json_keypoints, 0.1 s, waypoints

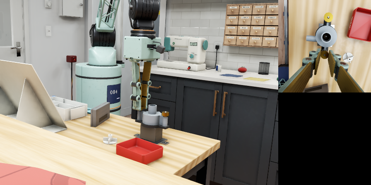R 693 -492 950, 0 0 -100, -3 -100 0, 24. Camera 1314 -1351 1196, -58 79 -19, 80 60 4
{"arm": {"points": [692.9, -492.1, 1070.4, 693.5, -470.6, 950.3, 692.0, -514.4, 950.5]}}

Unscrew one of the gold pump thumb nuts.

{"arm": {"points": [692.3, -491.9, 1071.1, 688.3, -483.1, 951.0, 696.5, -501.4, 951.1]}}
